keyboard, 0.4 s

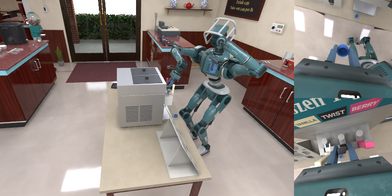R 210 647 1290, -45 89 -6, -15 -1 99, 29. L 492 448 1153, -6 100 0, -15 -1 99, 34. Base. Camera 944, 2 52 86, 100 -3 0

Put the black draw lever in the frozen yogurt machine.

R> d15 r53 w6 k2 e2 l1 L> x33
